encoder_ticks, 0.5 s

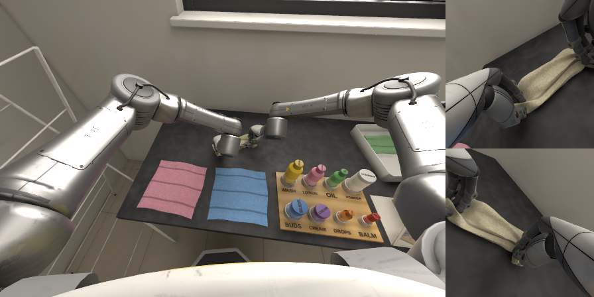R joints 73 51 -101 85 -133 30 -114, 663 -202 30, 0 0 -100, 96 26 0, 0, tips 19 53 131, 24 60 136, 6 62 136, -11 55 132. L joints 85 12 -108 75 -133 66 -63, 626 -41 23, 6 2 -100, -97 -25 -6, 6, tips 18 -44 130, 24 -63 133, 7 -69 134, -11 -68 131. Torso joints 802. Base. Head -4 52. Camera 132 -7 693, 61 -4 -79, -7 -100 0
2884,2624,897,3012,533,2394,755,0,19,53,131,24,60,136,6,62,136,-11,55,132,3014,2190,820,2901,540,2801,1332,6,18,-44,130,24,-63,133,7,-69,134,-11,-68,131,802,0,0,2048,2003,2640

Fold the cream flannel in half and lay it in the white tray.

2884,2623,896,3011,535,2394,754,0,21,76,119,22,40,126,6,51,130,-11,55,132,3014,2190,819,2905,540,2803,1335,0,18,-54,127,23,-55,131,7,-62,133,-11,-62,131,802,0,0,2048,2003,2640
